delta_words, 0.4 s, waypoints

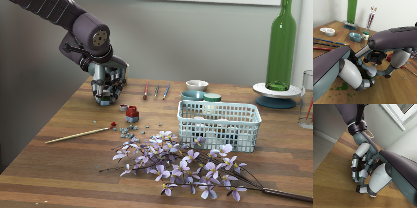R -130 447 1482, 3 100 7, 35 -7 93, 9, tips 20 24 121, 18 60 123, 7 37 66, -9 36 57, -23 35 52. L -124 458 1489, 10 63 -77, -99 0 -13, 15, tips 18 -11 140, 15 -46 140, 7 -37 66, -9 -36 58, -23 -36 52. Camera 473, 1 30 95, 100 -4 0

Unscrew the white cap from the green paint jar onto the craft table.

R left 1 down 1 ccw 7 close 9t497517495i502481489m500500500r500500500l500500500 L right 1 near 2 cw 3 close 15t498466491i506528484m500501501r500500500l500500500
